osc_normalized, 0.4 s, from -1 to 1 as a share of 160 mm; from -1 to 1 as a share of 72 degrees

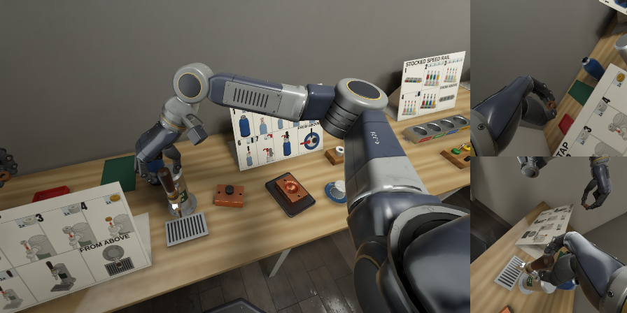R 450 53 318, 0 -1 -100, -8 100 -1, 38, tips 15 20 125, 24 73 126, 6 73 126, -10 40 66, -22 39 59. L 493 363 378, 32 12 -94, -89 39 -25, 14, tips 15 -31 124, 24 -60 125, 6 -60 125, -11 -43 56, -22 -42 51. Base. Head -17 49. Camera 109 -22 726, 63 -20 -75, -30 -95 0

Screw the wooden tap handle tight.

[-0.003, 0.003, -0.001, 0.002, 0.004, 0.632, 0.37, 0.002, 0.033, -0.001, 0.000, -0.044, 0.000, 0.000, -0.028, 0.000, 0.000, 0.000, 0.000, 0.000, 0.000, 0.000, 0.001, 0.003, -0.001, 0.000, 0.000, 0.000, 1.00, 0.000, 0.000, 0.000, 0.000, 0.000, 0.000, 0.000, 0.000, 0.000, 0.000, 0.000, 0.000, 0.000, 0.000, 0.000, 0.000, 0.000, 0.000, 0.000, 0.000]
